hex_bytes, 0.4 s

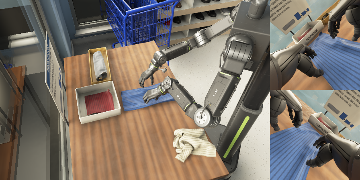R 46 1055 1008, 1 99 -14, -92 -4 -38, 50, tips 12 8 105, 18 70 106, 3 70 105, -10 71 102, -23 72 92. L 67 1055 887, -3 99 13, 100 3 -2, 50, tips 13 -8 105, 18 -71 105, 3 -70 105, -11 -71 102, -22 -70 93. Base. Camera 1906, -2 74 68, 100 3 0

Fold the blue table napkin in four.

7DB8168F380F80A7EA6198008008008008008008008008008008008008008008007F280F8EC7FF8057D7618800800800800800800800800800800800800800800800800800800
